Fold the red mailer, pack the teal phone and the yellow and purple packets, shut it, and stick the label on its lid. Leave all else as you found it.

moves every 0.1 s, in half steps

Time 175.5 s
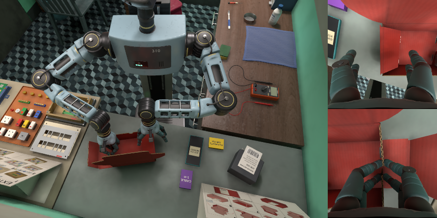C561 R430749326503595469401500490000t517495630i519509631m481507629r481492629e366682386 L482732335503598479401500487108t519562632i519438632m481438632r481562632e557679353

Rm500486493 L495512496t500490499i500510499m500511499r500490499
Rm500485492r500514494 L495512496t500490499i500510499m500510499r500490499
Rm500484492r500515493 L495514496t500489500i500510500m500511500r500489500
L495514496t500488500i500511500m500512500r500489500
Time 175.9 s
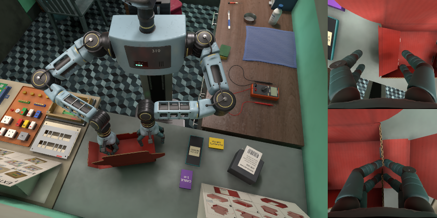C561 R430749326503595469401500490000t517495630i519509631m481507629r481493630e366682386 L481734334503598479401500487080t519547631i519451631m481452631r481548631e556680353

L493514497t500490500i500512500m500511500r500489500
L493514497t500495500i500504500m500505500r500496500
L495514496t500497500i500504500m500504500r500496500
L495512496t500497500i500505500m500505500r500495500
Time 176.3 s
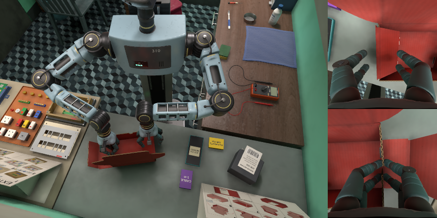C561 R430749326503595469401500490000t517495630i519509631m481507629r481493630e366682386 L480736333503598479401500487063t519538631i519460631m481461631r481540631e554681353

L497512497t500499500i500501500m500501500r500499500
L496514499i500502500m500501500r500498500
L498516499502498501500
L498516499
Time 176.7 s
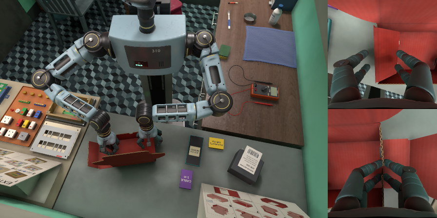C561 R430749326503595469401500490000t517495630i519509631m481507629r481493630e366682386 L479738332503598479401500487059t519537631i519462631m481463631r481538631e553682353

L497516501
L499516502
L499518502
L500518500
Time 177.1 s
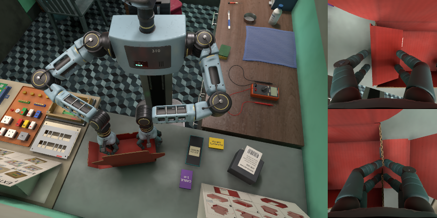C561 R430749326503595469401500490000t517495630i519509631m481507629r481493630e366682386 L479742332503598480401500486058t519537631i519463631m481463631r481537631e553683354

L499518502
L499516502
L499512502
hold
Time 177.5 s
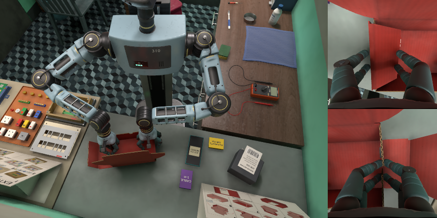C561 R430749326503595469401500490000t517495630i519509631m481507629r481493630e366682386 L479744332503598480401500486058t519537631i519463631m481463631r481537631e553684354

hold
Lr500501500
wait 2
L500506500t500495500i500505500m500505500
L500510500
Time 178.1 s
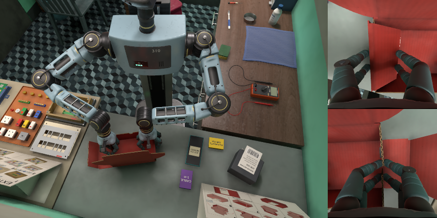C561 R430749326503595469401500490000t517495630i519509631m481507629r481493630e366682386 L478745332503598480401500486054t519535631i519465631m481465631r481538631e552685354

L502514501t500495500i500505500m500505500
L502514501t500495500i500505500m500505500
L502512501t500495500i500505500m500505500
L502512501t500495500i500506500m500505500
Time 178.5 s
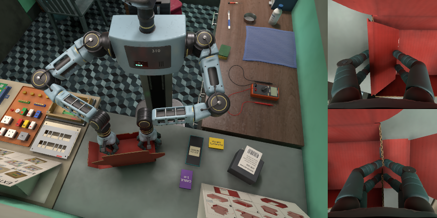C561 R430749326503595469401500490000t517495630i519509631m481507629r481493630e366682386 L479747332503598480401500487043t519529631i519470631m481471631r481538631e552686354

L502512501t500498500i500506500m500505500
L504512501t500501500i500506500m500505500
L506510502t500501500i500500499m500505500
L506510502t500492498i500510497m500509498r500490499
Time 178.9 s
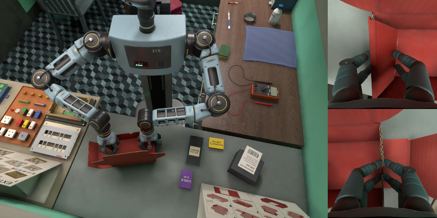C561 R430749326503595469401500490000t517495630i519509631m481507629r481493630e366682386 L479749332503598480401500486039t519529631i519474631m481475631r481537631e552686355

L508510501t500479493i500528489m500526490r500470493
L508512501t500470487i500540478m500539478r500456482
L506510502t500475488i500539476m500538476r500461481
L506508502t500480490i500532480m500531480r500471485
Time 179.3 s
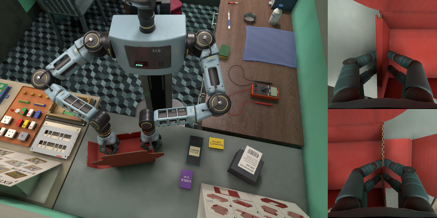C561 R430749326503595469401500490000t518495630i519509631m481507630r481493630e366682386 L481751332503598480401500486010t519514626i519488627m481488627r481516627e554687355

L507510503t500482492i500530481m500530482r500473487
L506508502i500524485m500523486r500482491
L507510503500500500500t500486494
L510510502
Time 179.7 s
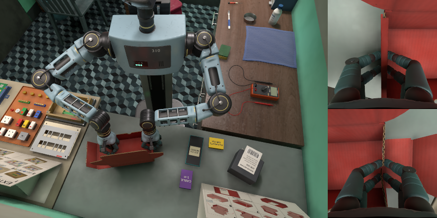C561 R430749326503595469401500490000t518495630i519509631m481507630r481493630e366682386 L481751333502598479401500487003t519512626i519493625m481493625r481513626e555687355

Li500522486m500521487r500480489
hold
L507510503
hold
Li500521487m500519488r500478488
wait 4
L508514501
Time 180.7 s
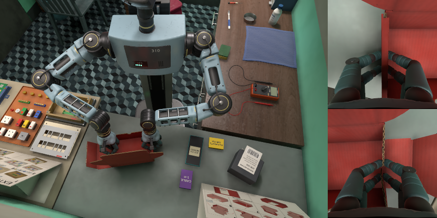C561 R430749326504595469401500490000t518495630i519509631m481507630r481493630e366682385 L481751333502598479401499487003t519513626i519493625m481494625r481513626e555687355

L508516501
L508520501
L508522501t500484492i500523484m500522485
hold
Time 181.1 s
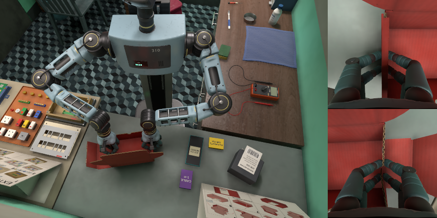C561 R430749326504595469401500490000t518495630i519509631m481507630r481493630e367682385 L481751333502598479401499487003t519513626i519494625m481494625r481513626e555687355

hold
R502506501 Lt500486494i500520488m500519488r500481491
Lt500492497i500513494m500512494r500489496
Lt500495499i500508497m500507497r500494499
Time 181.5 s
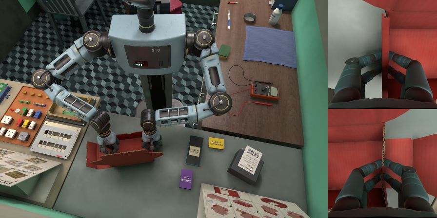C561 R430749326504595469401500490000t518495630i519509631m481507630r481493630e367682385 L481752333502598479401499487004t519514626i519494625m481494624r481514626e555687356

Lt500497500i500504499m500503499r500498500
Lt500498500i500501500m500501500r500499500
L506510502t500498500i500499501m500498501r500501500
Lt500499500i500498501m500497502
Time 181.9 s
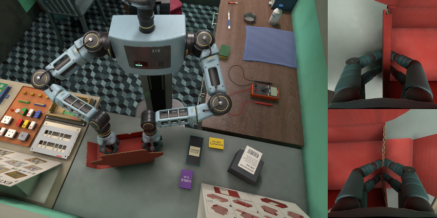C561 R430749326504595469401500490000t518495630i519509631m481507630r481493630e367682385 L482754333502598480401500487007t519516628i519493626m481493625r481517628e555688356

Lt500492499i500505500m500504500r500494499
Lm500504500r500495499
hold
Lt500492498i500506498m500504499r500496499
Li500505498
Lt500496499i500503499m500502499r500498499
Lt500500499i500499500m500500499r500500499
Lt500502500i500498500m500498500r500502500
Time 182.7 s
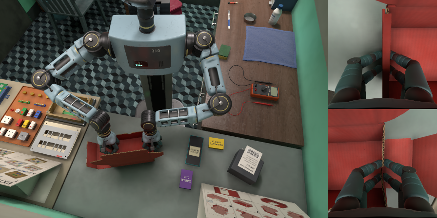C561 R430749326504595469401500490000t518495630i519509631m481507630r481493630e366682385 L482754333503598479401500487006t519515629i519493627m481493627r481516628e555688356

Lt500504500i500496500m500496500r500504500
Lt500511501i500484502m500484503r500512502
Lt500517501i500479503m500480504r500520503
Lt500512501i500482503m500481503r500523503
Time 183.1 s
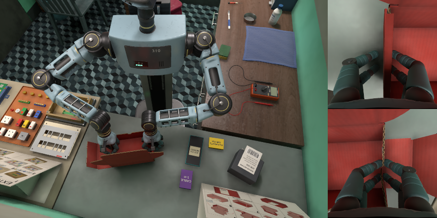C561 R430749326503595469401500490000t518495630i519509631m481507630r481493630e367682385 L482754333503598480401500487023t519523630i519484628m481485628r481520628e555688356

Li500488502m500488502r500524503
Lm500493501r500522502
Lr500519502
Li500498500
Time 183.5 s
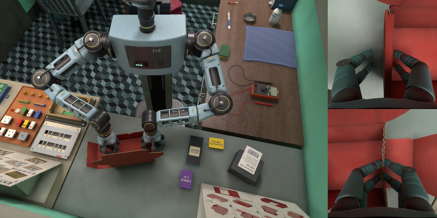C561 R430749326503595469401500490000t518495630i519509631m481507630r481493630e367682385 L482753333502598480401499487047t519532630i519469631m481469631r481539631e556688356

hold
L498494499m500499500
L498476499497500497500i500499500r500508500
L498452499491500496500r500503500
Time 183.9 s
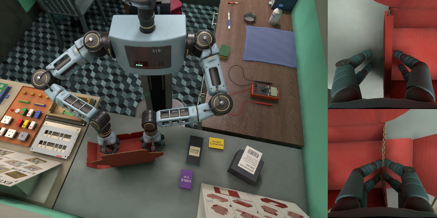C561 R430749326503595469401500490000t518495630i519509631m481507630r481493630e366682386 L482752333502598480401500487048t519532630i519468631m481468631r481548632e556688356

L498432499482500497500r500489500
L499422497474500496500r500485500
L498418493467498496500
L498432495472498496500r500492499
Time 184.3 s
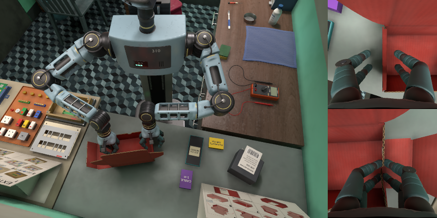C561 R430749326503595469401500490000t517495630i519509631m481507630r481493630e366682386 L482740332504594467401499487049t519532630i519468631m481468631r481536632e556682354

L499458497
hold
Lr500499500
hold
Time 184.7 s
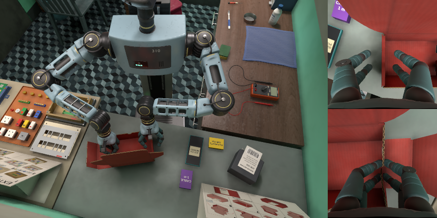C561 R430749326503595469401500490000t517495630i519509631m481507630r481493630e366682386 L482735331505591460401500486049t519532630i519468631m481468631r481532631e555680353

hold
Lt499505501i500511501m500503500r500505500
Li500517497
Li500517496m500503500r500504500
Lt500501500i500517495
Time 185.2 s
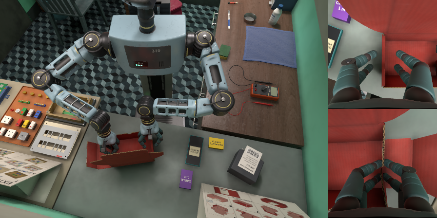C561 R430749326503595469401500490000t517495630i519509631m481507630r481493630e366682386 L482735331505592460401500486037t518537631i519484629m481471631r481536631e555680353

Li500516493
Li500516493
Li500515492
Li500514491
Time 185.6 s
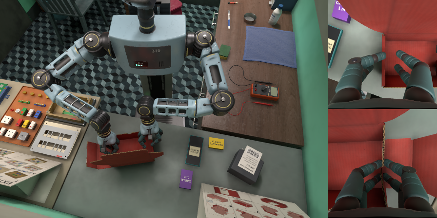C561 R430749326503595469401500490000t517495630i519509631m481507630r481493630e366682386 L482735331505592460401500486019t518537631i519502621m481471631r481537631e555680353

Li500513490
Li500513489
Li500512488
Li500509489
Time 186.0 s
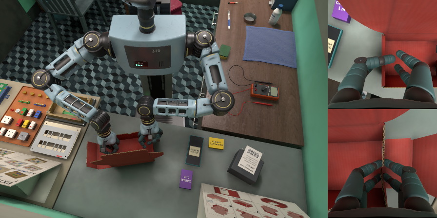C561 R430749326503595469401500490000t517495630i519509631m481507630r481493630e366682386 L482735331505592460401500486004t518537631i519517608m481471631r481537631e555680353

Li500505491
Li500503493
L502510501499500497500i500502493
L502526501501498492500i500501493
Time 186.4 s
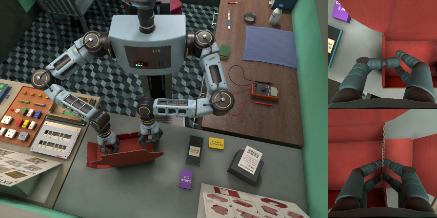C561 R430749326503595469401500490000t517495630i519509631m481507630r481493630e366682386 L482736331506591460401500486000t518537631i519521598m481471631r481537631e555680353

L501542503501494485500i500501494
L499548502503492482500i500500494
L497550501503488475500i500500494
L496548500503486469500i500500494
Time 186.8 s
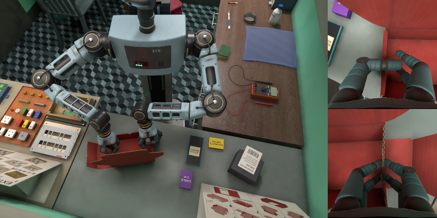C561 R430749326503595469401500490000t517495630i519509631m481507630r481493630e366682386 L482744331519591462403513481000t518537631i519522591m481471631r481537631e548683353

L496542500503486469500i500500494
L497534503502490477500i500500494
L499528504
L501524503
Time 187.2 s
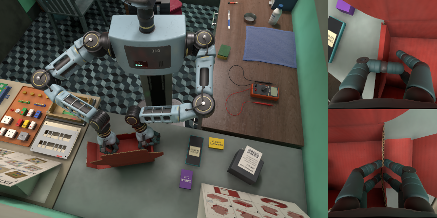C561 R430749326503595469401500490000t517495630i519509631m481507630r481493630e366682385 L481749331532588465406525476000t518537631i519521583m481471631r481537631e539685353

L501522503
L501524503i500500503
L501524503i500500508
Li500500508
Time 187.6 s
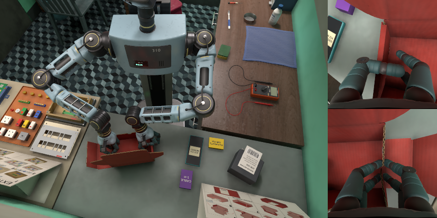C561 R430749326503595469401500490000t518495630i519509631m481507630r481493630e367682385 L481750331532588464406524475000t518537631i519520580m481471631r481537631e538685353

Li500500508
Li500500508
hold
Li500500507
Lt500493500m500508500r500492500
Lm500512500r500490502
Li500501506m500517495r500482497
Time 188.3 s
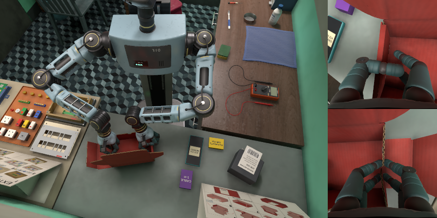C561 R430749326503595469401500490000t518495630i519509631m481507630r481493630e367682385 L481750331532588464406524475000t518531631i519520580m481479631r481530632e538685353

Lm500517495r500483497
Li500502505m500516494r500483496
Lm500515493r500483494
Li500502505m500515492r500484493
Lm500515492r500484493
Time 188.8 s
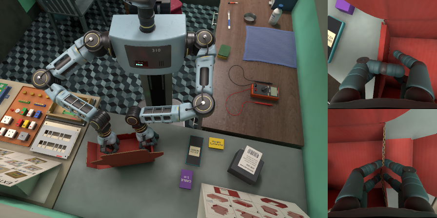C561 R430749326503595469401500490000t518495630i519509631m481507630r481493630e367682385 L482750331532588464406524475000t518530631i519521579m481493626r481514628e538686353

hold
Lm500515492
Li500500507
Li500500508
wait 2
Rt500503499i500494498m500498499r500502499 L503516503502504505500
Rt500500499i500499500m500499500r500499500 L503510503500506513500
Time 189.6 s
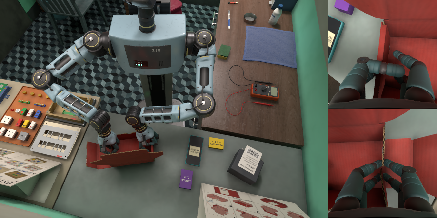C561 R430749326503595469401500490000t517494630i519509631m481508630r481492630e367682385 L481750331530588464406523476000t518530631i519521579m481493627r481514628e539685353

Rt500498500i500502500m500502500r500498500 L505506504498510523500
Rt500496500i500504500m500504500r500497500 L507506505496512528500
Rt500488500i500511499m500511500r500490500 L507506505497514531500i500500507
R502494501t501476501i500522500m500524501r500477501 L507506503497514531500i500498510
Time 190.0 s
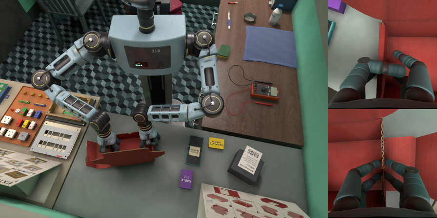C561 R430750326503595469401500490015t518485630i519516631m481515630r481486630e367682385 L482750331514591461402508483000t518530631i519522579m481492627r481513628e547685353

R501460503t501468501i500531500m500532501r500468501 L505506504498510523500i500497511
R500424500t501468500i500532500m500539499r500467500 L503506503499506515500i500495513
R490398492504504489500m500531498 Li500495513
R475392480509506476500m500513499 Li500495513r500487494
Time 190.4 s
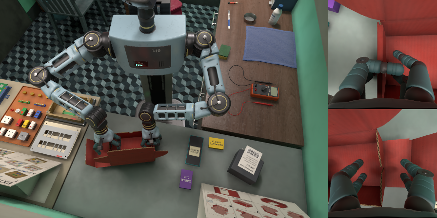C561 R429737325506595470400503491082t519450631i519549631m481554631r481452631e365679386 L482749331506591459401500486000t518530631i519520583m481492628r481512628e554685354

R449402459520512448500m500501500 L499504502
R425416438529518423500 L502502501
R407432422533524406500 L514502492
R406450420530526402500m500498500 L528504483
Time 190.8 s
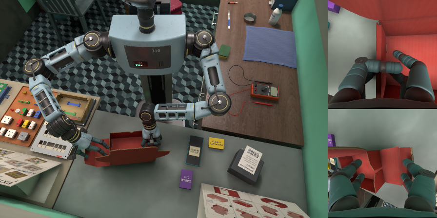C561 R418724316543589484411545505086t519449631i519551631m481553631r481449631e361674393 L483749331506591459401500486000t518530631i519519585m481491628r481512628e554685354

R431500440522520425500 L540504474
R461546462511512453500 L547504473
R487558484 L549504471
L547504473
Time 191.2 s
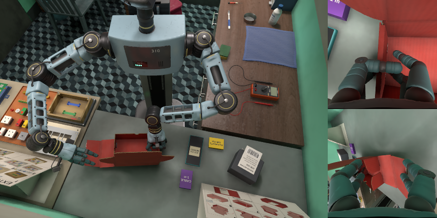C561 R411729309565574486427567515086t519449631i519552631m481551631r481449631e362678392 L490749326506591459401500486000t518530631i519519586m481491628r481512628e560683356

L535506481
Rm500501500 L521508491
L510510497
hold
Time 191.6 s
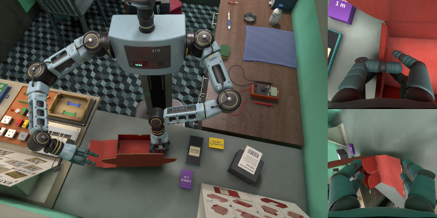C561 R411730309565574486427567515086t519449631i519552631m481551631r481449631e362679392 L492749324506591459401500486000t518530631i519519585m481492628r481513628e564683357

Rm500502500
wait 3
Rm500500501
R504500500
hold
hold
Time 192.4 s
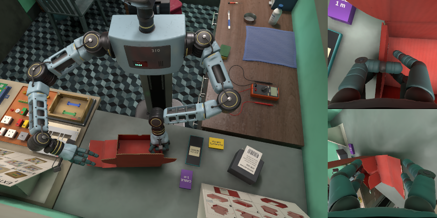C561 R411730309565575486427567515086t519449631i519552631m481553632r481449631e362679391 L492749324506591459401500486000t518530631i519519585m481492628r481513628e564683357

Rm500499500
hold
R498496499m500498500 L505508498501500498500
R487492501501502498500 L503508499501500492500
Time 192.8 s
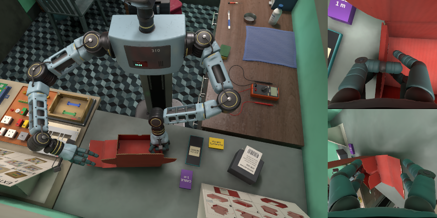C561 R411729309565575486427567515086t519449631i519552631m481552631r481449631e362679391 L492749324506591460401501486000t518530631i519519585m481492628r481513628e563683356

R483492511501504498500 L501508498501500485500
R488498526500508500500 L498508499502500484500i500503498
R499502536500510500500 L496508499502500484500i500506497
R505506543500512500500 L498508499502500484500i500506498
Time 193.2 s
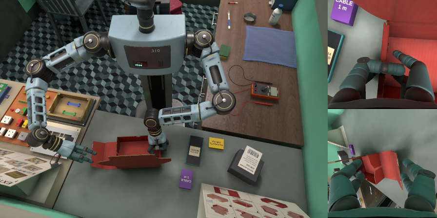C561 R409729313565574483428567519086t519449631i519552631m481551632r481449631e360677396 L491749324515591460401510486000t518530631i519523581m481493627r481514628e559683355

R507504537500510500500m500500499 L501506498501500485500i500505501m500514492
L500506500500500489500i500502505r500485494
Li500499508
L503508499500500496500
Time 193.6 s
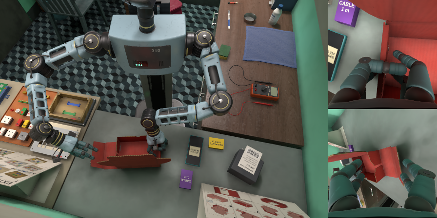C561 R409730316564574480429567521086t519449631i519552631m481551631r481449631e358676401 L491749324519590460402515486000t518530631i519524583m481493627r481514628e555682354

hold
Li500495503
Li500494502
Li500494502
